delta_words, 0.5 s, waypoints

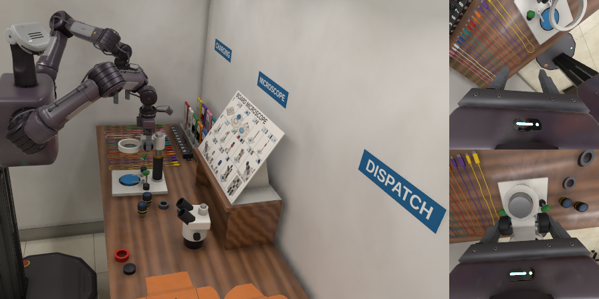R -243 735 1455, 1 100 1, 26 0 -97, 92. L -383 606 1595, 0 100 0, -45 0 -89, 64. Base. Camera 942, 5 45 89, 99 -11 0

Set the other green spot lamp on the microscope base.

R down 34 tipaway 0 close 16 L left 1 B500500500
